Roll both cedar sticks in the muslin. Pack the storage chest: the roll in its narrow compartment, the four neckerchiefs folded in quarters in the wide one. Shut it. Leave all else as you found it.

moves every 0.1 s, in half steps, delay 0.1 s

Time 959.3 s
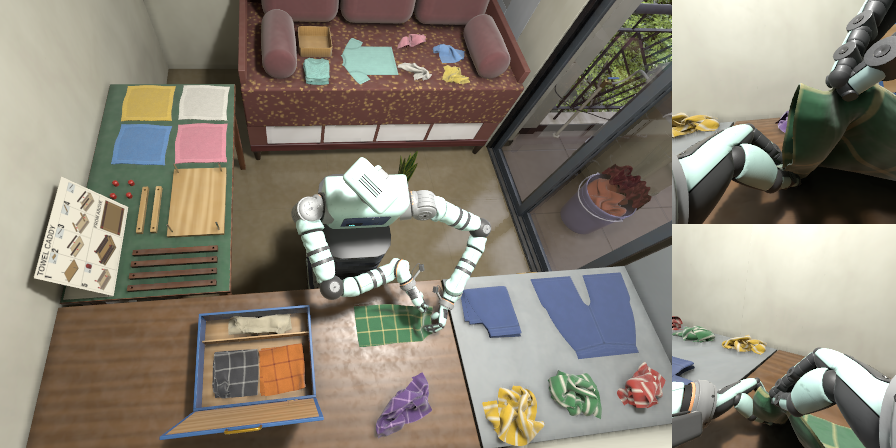C563 R624868345565573479503470405000t510536603i518538604m503544606e525838354 L630892329430563466482530594000t512471606i516460605m504459606e686846428

R498496504504498504500 L496486500500504498500
R498496508506496506500 L494474496500508494500
R495494510510494509500 L492462494501512490500
R493494512511492513500 L488454493499514488500
R491496512509492511500 L486454495499518486500
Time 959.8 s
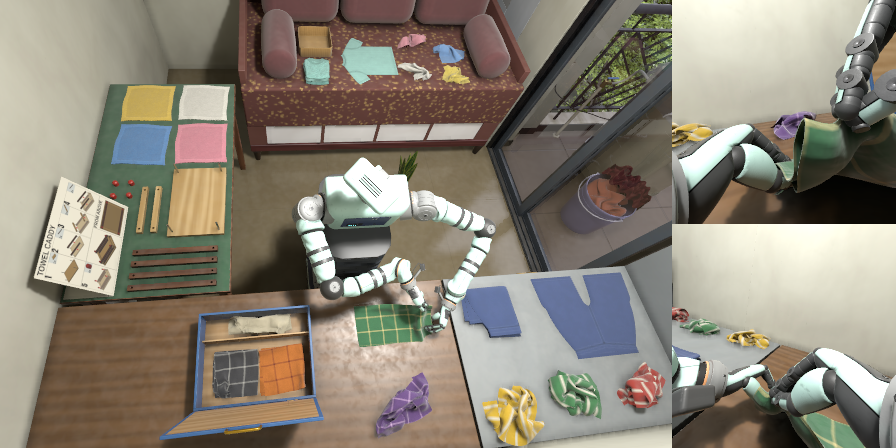C563 R624867347560579487509477403000t510536603i518538604m503544606e524835353 L629885328432568472492531595000t511471606i516460605m504459606e689836423

R491496510508494508500 L484458497501520484500
R491494510508496506500 L484460495501518484500
R489494509506496506500 L484460495501518484500
R487496509506496506500 L482464497501520484500
R484496507506496506500 L478468497501520484500
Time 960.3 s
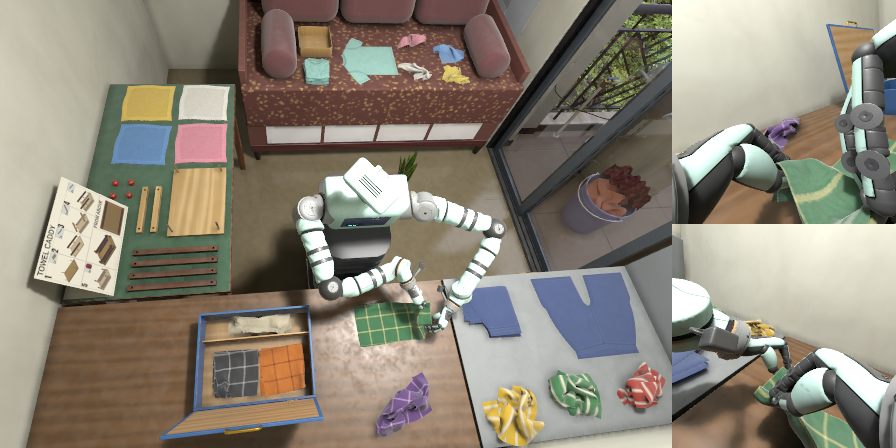C563 R622867349555583494515483402000t510536603i518538604m503544606e523833352 L626876327438577483511531595000t511471606i516460605m504459606e689824416

R478494503506496506500e482486491 L472472496501520484500
R472494500504496504500e479486489 L468476496501520484500
R470494500504496504500 L466480496501518486500
R468494500504498504500 L464482496501518486500
R468492500504498504500 L464482498499520484500e484478463
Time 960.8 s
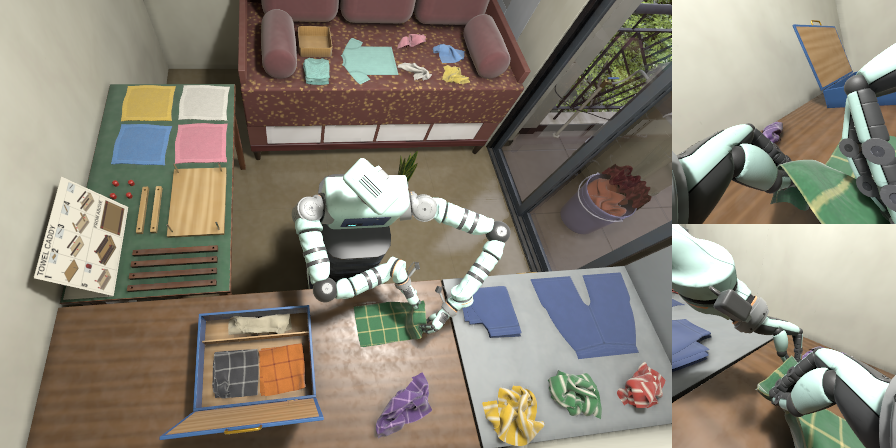C563 R614867350551586500519489402000t510536603i518538604m503544606e517831350 L618871326449586495534526590000t511471606i516460605m504459606e686813406

R468492500504496504500 L466484498499520484500
R470494500506496506500 L464482498501518484500
R470494500 L464482498501518484500
R468494498504498504500 L464482498501520484500
R468494500504498506500 L464484498501518484500
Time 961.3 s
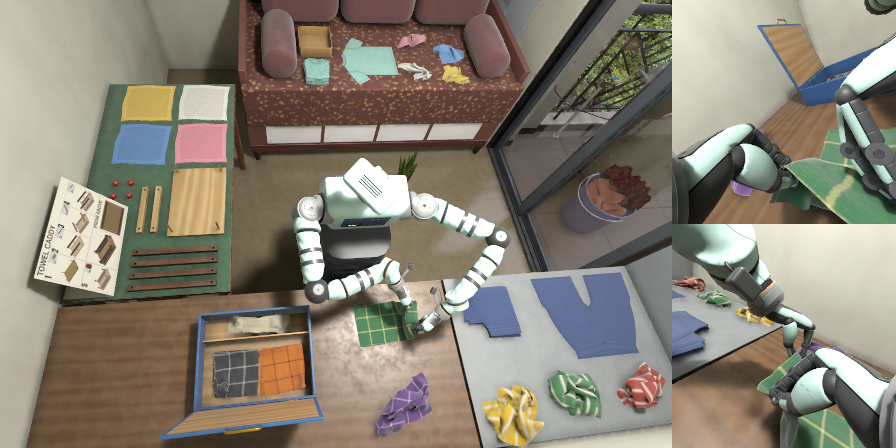C563 R607866350548588504521493403000t510536603i518538604m503544606e510829348 L610868325461592502552520583000t511471606i516460605m504459606e682809399

R474494501504498504500 L470486498501516488500
R480496501504498502500 L476486501501512490500i500513494
R486496501502498502500 L484490501498508492500
R490496501 L488492501498506496500
R494496502
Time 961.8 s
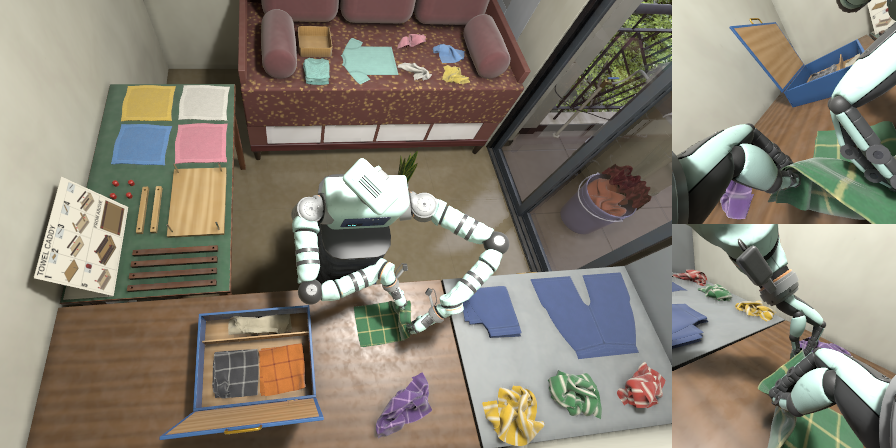C563 R601865349545589508523497403000t510536603i518538604m503544606e505827347 L604865325471595506563514576000t511471606i517460605m504459606e678807393

hold
hold
hold
hold
hold
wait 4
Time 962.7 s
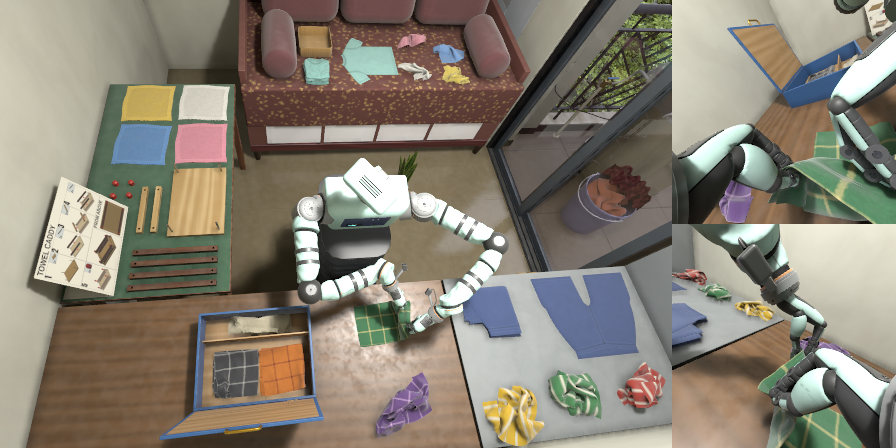C563 R601865349545589508523497403000t510536603i518538604m503544606e504827347 L604865325471595507564514575000t511471606i517460605m504459606e678807392

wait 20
R492500502 L490500501500504496500
R484502501 L482502499500510492500
R476506499e476500501 L474504499501514488500
R470508498 L468508500501518484500
R468508500 L466508500501520484500
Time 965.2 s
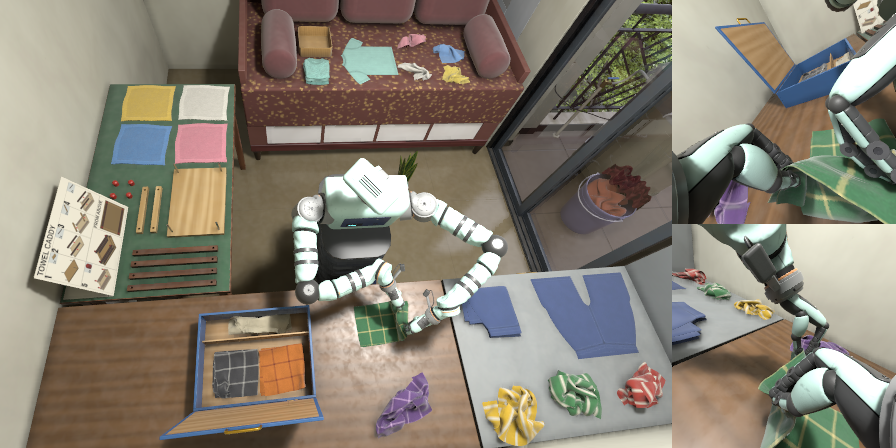C563 R598866349545589507523497403000t510536603i518538604m503544606e501828347 L601866324476597509570511571000t511471606i517460605m504459606e675807388

R468510500 L466508500501520484500
R468510498 L468508498499518484500
R468510498 L466508498499520484500
R468510500 L466508500499520484500
R470510500 L466508500499518484500
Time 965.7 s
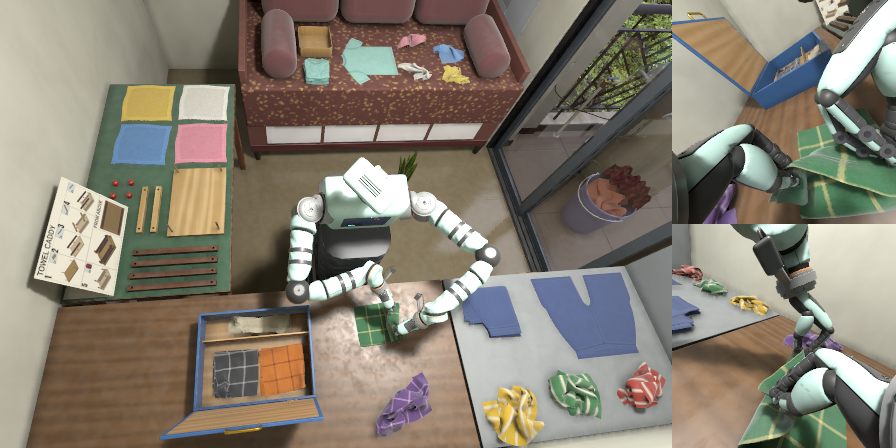C563 R590870348545589507523496403000t510536603i518538604m503544606e492830348 L593870323494599512583499556000t511471606i517460605m504459606e667807379

R470508498 L466508500501520484500
R468510498 L466510500501520484500
R470514500 L468514500499520484500
R472520500 L468520500499518484500
R474526501 L468526500499518484500
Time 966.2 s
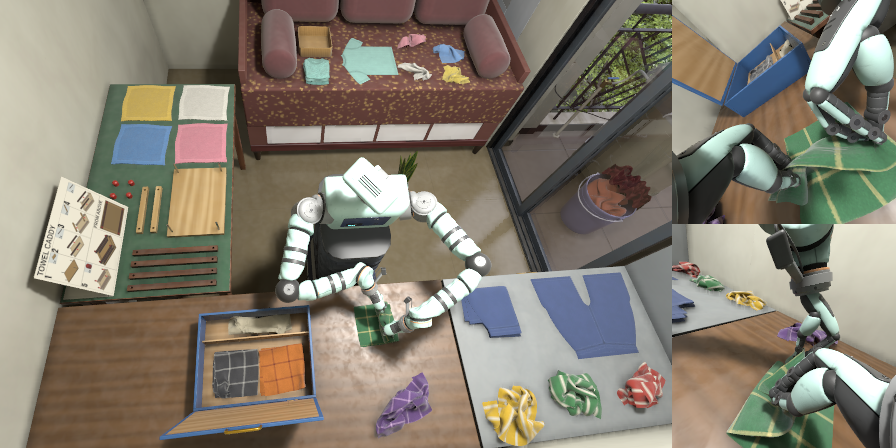C563 R580874347545589508523497403000t510536603i518538604m503544606e482833350 L583874323513598512591484538000t511471606i517460605m504459606e653808368

R476530501e475512509 L470528498499520484500
R476530499e475512509 L470530498501520484500e447510473
R474530499 L470530500501520484500
R472530498 L470530502499520484500
R470530498 L470530502499518484500
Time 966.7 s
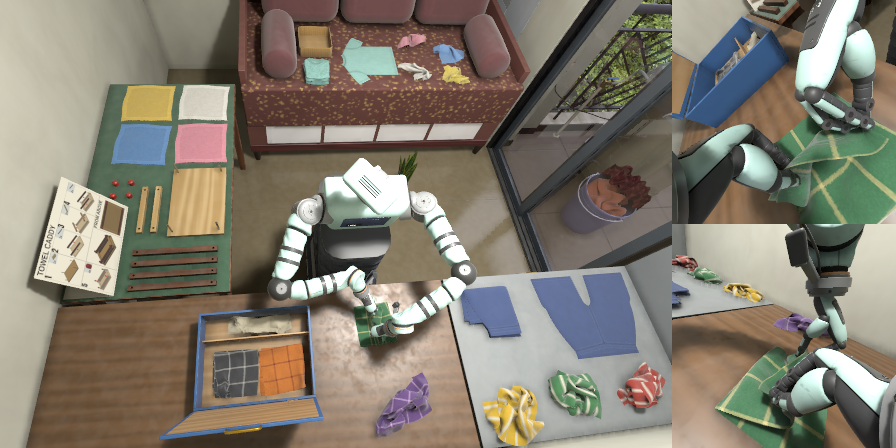C563 R573883346545589508523497403000t510536603i518538604m503544606e475838353 L575883322530595508593469520000t511471606i517460605m504459606e639811362

R474522499 L474524503501512482500
R480514501 L478516501501508480500
R486508501 L480508499501504478500
R490502501 L484502499501502476500
R492500504 L486500499501500480500
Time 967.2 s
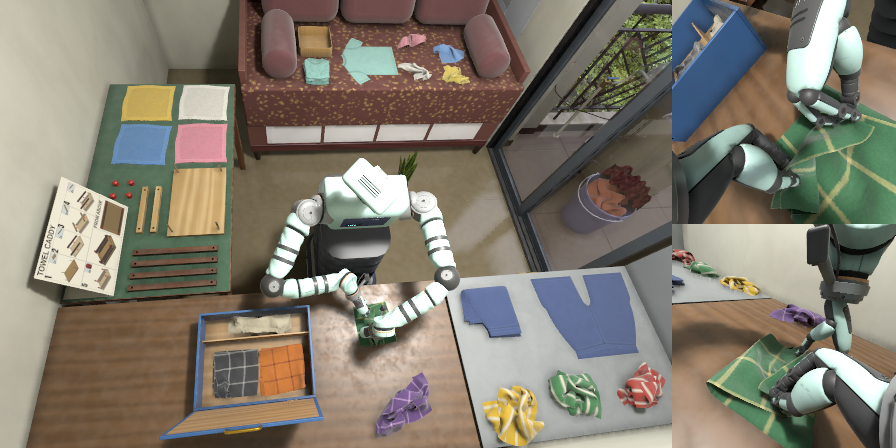C563 R567889346545589507523496403000t510536603i518538604m503544606e469840356 L569889322548587507587452511000t511471606i517460605m504459606e623813358

L490500499501500484500
R498498502 L494498500501500488500
R498498502 L498496500500500492500
hold
hold
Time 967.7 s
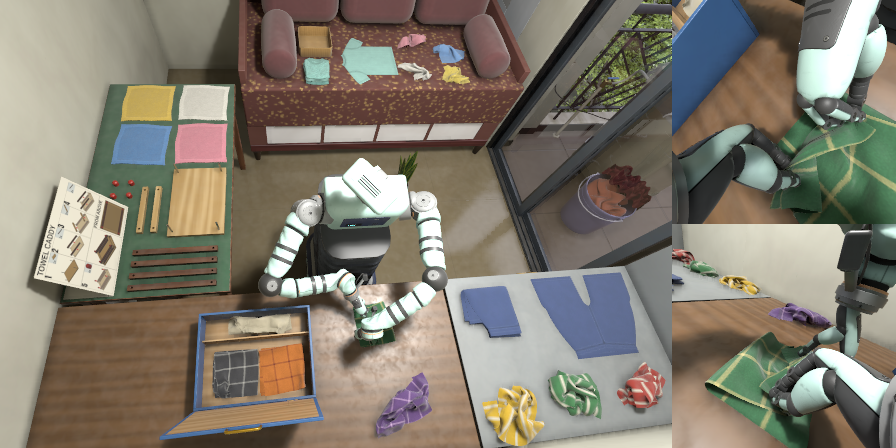C563 R566889346545589508523497403000t510536603i518538604m503544606e468840357 L567889321558581508580441510000t511471606i517460605m504459606e616813358

hold
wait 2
R502498502 L504498504
hold
hold
R502496502
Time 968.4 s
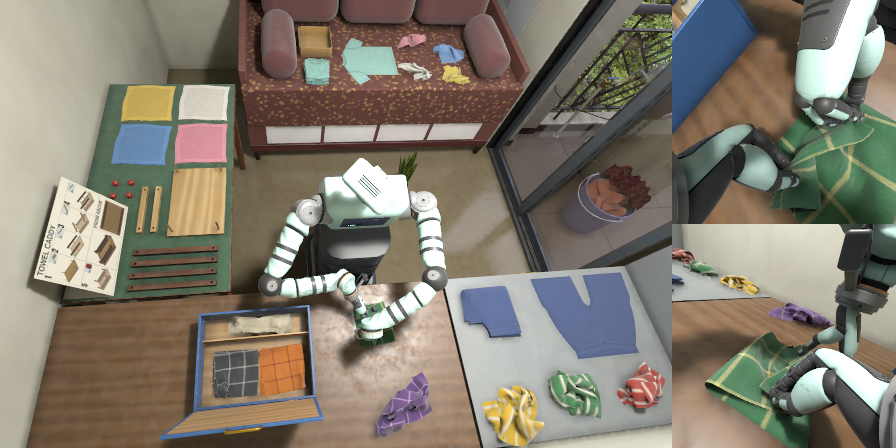C563 R566889346545589508523497403000t510536603i518538604m503544606e468840357 L568889321558581508580441511000t511471606i517460605m504459606e616813358

hold
R502496502 L502496502
R506490504 L504490502
R510480505 L508480502
R516470505 L514470505
R522462503e523474483 L518464507
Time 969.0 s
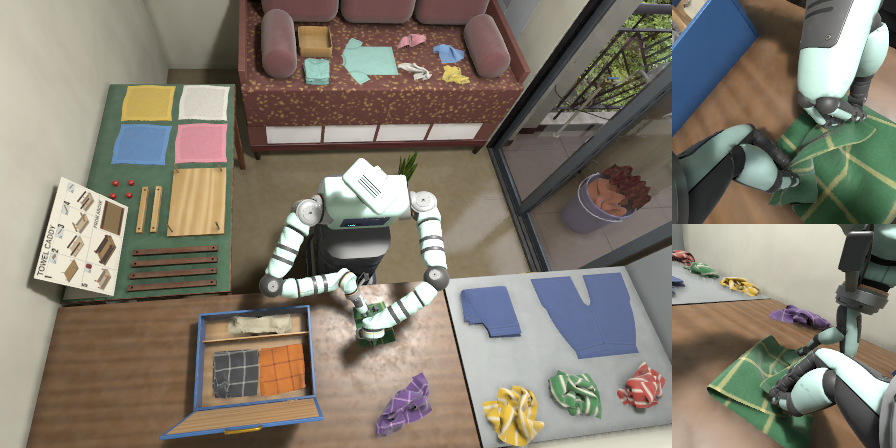C563 R568886346545589508523497403000t510536603i518538604m503544606e469839356 L569887321558581507580441511000t511471606i517460605m504459606e618811358

R530464506 L522464505
R534470506 L526470505
R538474506 L530476506
R540478506 L532478504
R538486508 L530486504
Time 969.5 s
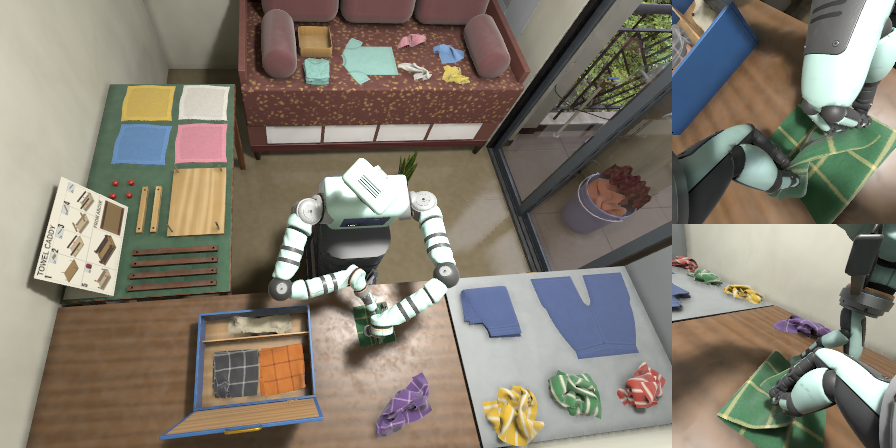C563 R576879347545589508523497403000t510536603i518538604m503544606e478835352 L576879322558581507580441511000t511471606i517460605m504459606e625805359

R534498506 L526496505
R522512505 L516510505
R510524505 L506522502e496514498
R494530502 L490530499e480520495
R482532501 L480532499
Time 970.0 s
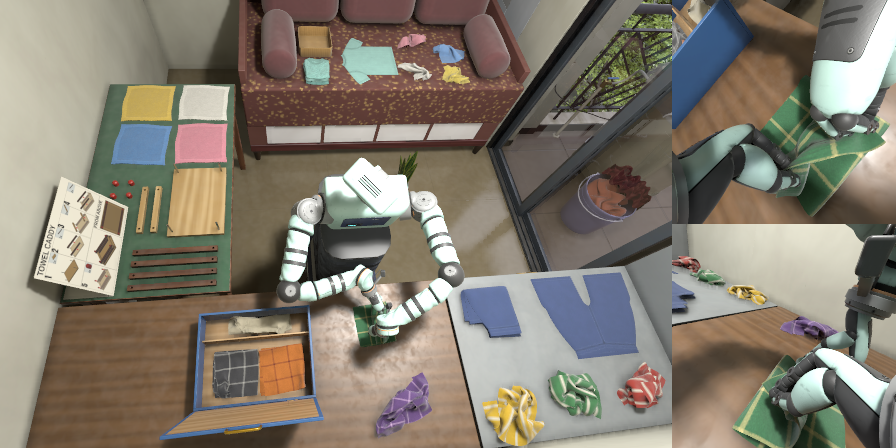C563 R583882348544589508523497403000t510536603i518538604m503544606e485838351 L580882322558581507580441511000t511471606i517460605m504459606e629805359

R480526501 L478526501
R484520501 L482518501
R488514501e488500501 L490512499
R494508502e494496500 L494508502
Re496500500
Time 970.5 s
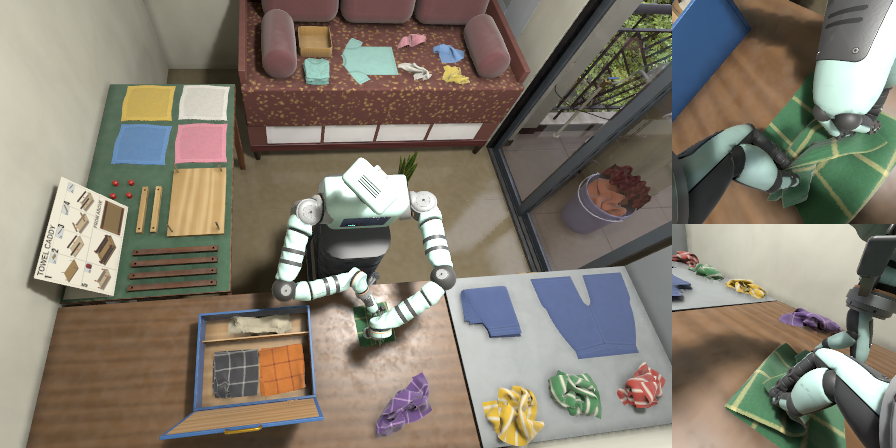C563 R578888348545589508523496403000t510536603i518538604m503544606e481841353 L576889322558581508580441510000t511471606i517460605m504459606e624811358

R498498502
L500496502
hold
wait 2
R502498500t504511496i499496498m500494497 L498498502t503481493i499510495m500505497
R502498496t503500499i500506501m500503498 L494498502t502493496i501497500m500495499
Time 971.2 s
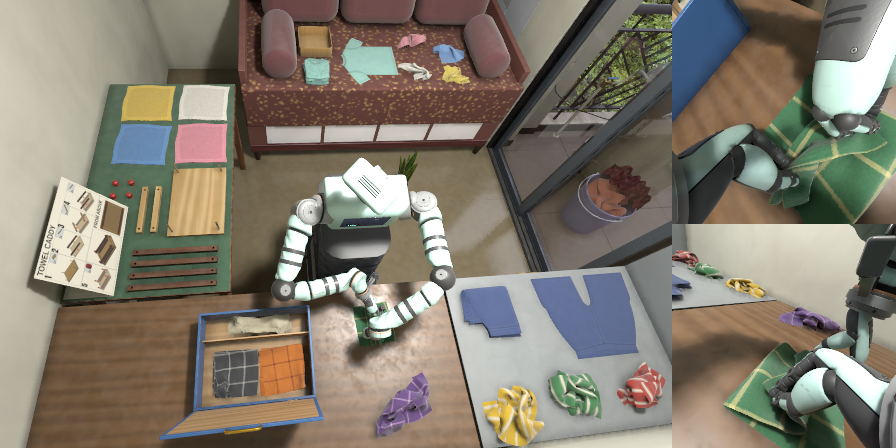C563 R578889347545589508523497403000t510536603i518538604m503544606e480841353 L575889322558581508580441511000t511471606i517460605m504459606e623811358

R500496496t502487501i501517502m500511500 L492498502t502506499i501486501m500485500
R500496496t502483501i500519501m501514499 L492498502t501511499i501483501m500481501
R502496496t501484501i500516500m500513499 L494498502t501513500i500484500m500487500
R502498496t500492500m500507499 L494498502t500508500
R500498496m500503500 L494498502t500503500i500497499
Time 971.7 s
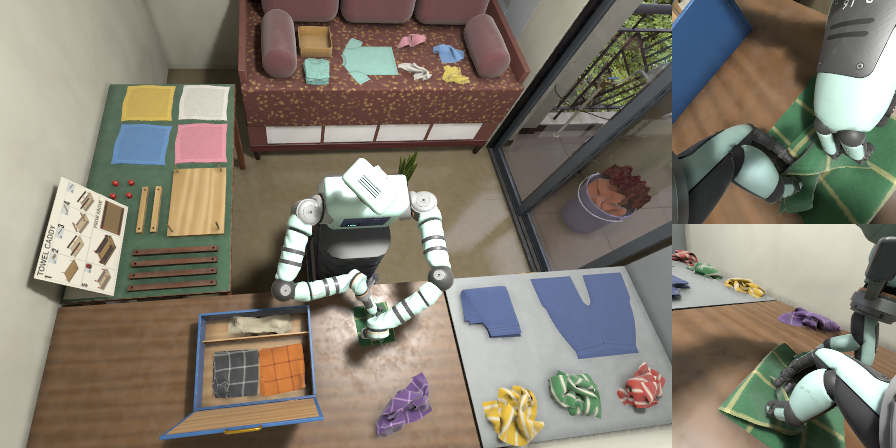C563 R578889346545589508523497403022t512522604i518557605m504557605e480841353 L573889322558581508580441510023t513478604i518443606m503441606e621812358

R500496496 L494498502i500499500
hold
hold
hold
R490498499 L492494500500500504500
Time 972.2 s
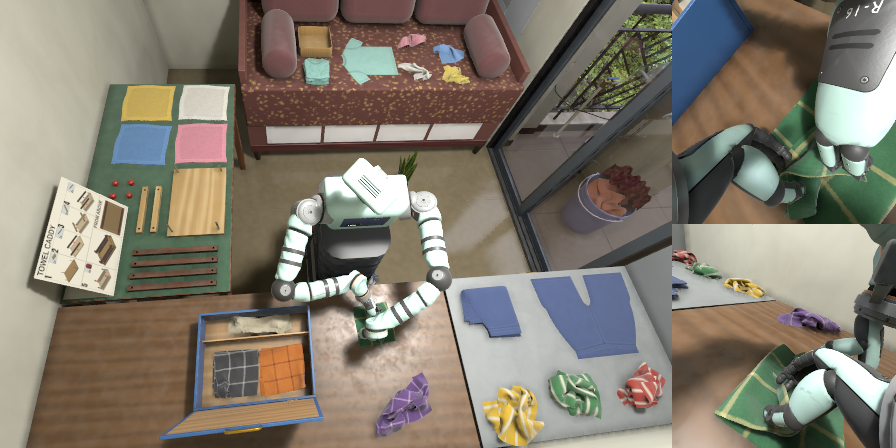C563 R578889345545589508523497403029t512519604i518560605m503560605e480840353 L572889322558581508580441511029t513482604i518440605m503440605e620812358

R476496495 L480492497497500510500
R462494492 L470492494497500516500
R452494493 L464490492497500520500
R450494497 L466492492497500518500
R450494501e451478513 L472494492497500514500
